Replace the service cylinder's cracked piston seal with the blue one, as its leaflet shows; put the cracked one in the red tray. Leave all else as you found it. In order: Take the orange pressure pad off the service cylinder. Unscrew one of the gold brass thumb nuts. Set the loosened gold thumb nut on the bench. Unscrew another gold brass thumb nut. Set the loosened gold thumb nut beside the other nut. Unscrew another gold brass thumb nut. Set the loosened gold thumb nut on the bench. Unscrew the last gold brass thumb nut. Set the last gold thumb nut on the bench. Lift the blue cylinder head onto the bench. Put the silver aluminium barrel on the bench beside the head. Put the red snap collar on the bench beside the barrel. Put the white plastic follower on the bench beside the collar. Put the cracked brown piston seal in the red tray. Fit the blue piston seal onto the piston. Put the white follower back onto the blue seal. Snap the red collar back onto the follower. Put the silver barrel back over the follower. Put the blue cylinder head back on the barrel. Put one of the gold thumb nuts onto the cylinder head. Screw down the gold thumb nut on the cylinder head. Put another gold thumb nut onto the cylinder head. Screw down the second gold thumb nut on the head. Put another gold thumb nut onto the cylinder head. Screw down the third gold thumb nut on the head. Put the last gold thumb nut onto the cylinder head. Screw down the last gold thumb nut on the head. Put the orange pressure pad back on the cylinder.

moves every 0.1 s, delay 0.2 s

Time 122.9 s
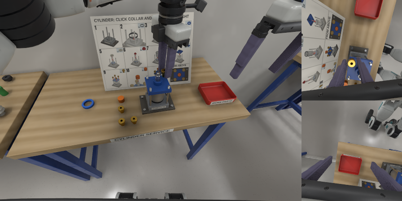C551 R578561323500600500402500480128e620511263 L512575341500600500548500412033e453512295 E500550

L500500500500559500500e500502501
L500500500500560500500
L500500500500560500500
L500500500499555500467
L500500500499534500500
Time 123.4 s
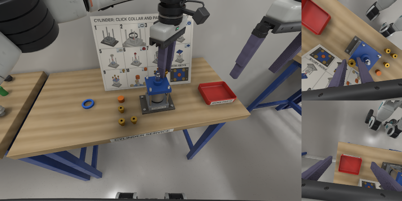C551 R578561323500600500402500480128e620511263 L512575341500600500433500426033e452514296 E500550

L500501500500513500500
hold
L500500500
hold
L500500500500495500500
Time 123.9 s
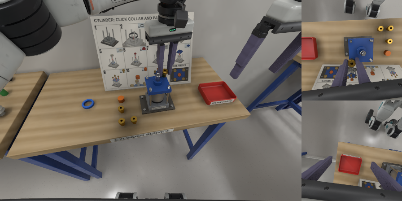C551 R578561323500600500402500480128e620511263 L512575341500600500404500471024e452515296 E500550

L500500500500475500500
L500500500500453500500
L500500500500442500500
L500500500500440500500e501493498
L500500500500441500500
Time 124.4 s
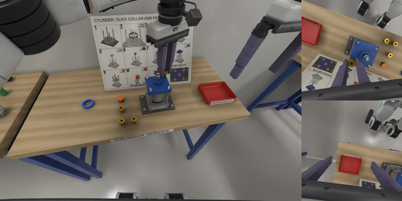C551 R578561323500600500402500480128e620511263 L512575341500600500428500430024e452515296 E500550

L500500500500441500500
L500500500500440501500
L500500500500440501500
L500500500500440500500
L500500500500441500500
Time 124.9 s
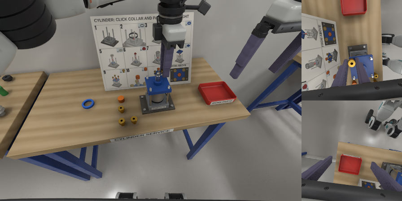C551 R578561323500600500402500480128e620511263 L512575341500600500532500405024e452512295 E500550

L500500500500441500500
L500500500500440500500e503492497
L500500500500440500500
L500500500500441501500
L500500500500441501500
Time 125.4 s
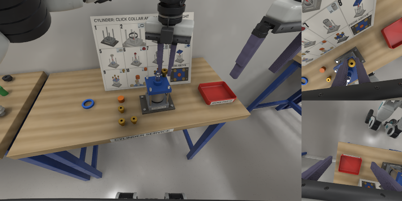C551 R578561323500600500402500480128e620511263 L512575341500600500597500476024e453509294 E500550

L500500500500440501500
L500500500500440501500
L500500500500440501500
L500500500500440501500
L500500500500441501500e506492494
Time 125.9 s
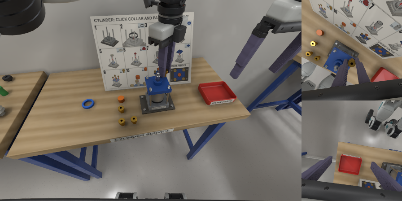C551 R578561323500600500402500480128e620511263 L512575341500600500555500584024e454506292 E500550

L500500500500441500500
L500500500500444500510
L500500500500465500509
L500500500500488500500
hold
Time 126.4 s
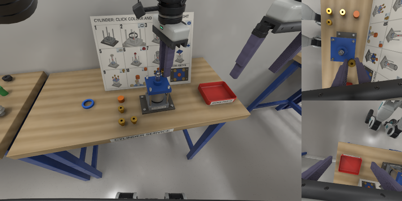C551 R578561323500600500402500480128e620511263 L512575341500600500454500589024e456502290 E500550

hold
hold
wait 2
L500500500499525500500
L500500500499549500500
L500500500500558500500
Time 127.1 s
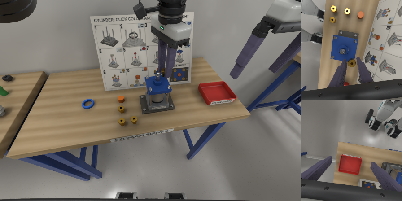C551 R578561323500600500402500480128e620511263 L512575341500600500455500589033e457502290 E500550

L500500500500560500500
L500500500500560500500
L500500500500559500500
L500500500500559500500
L500500500500560499500
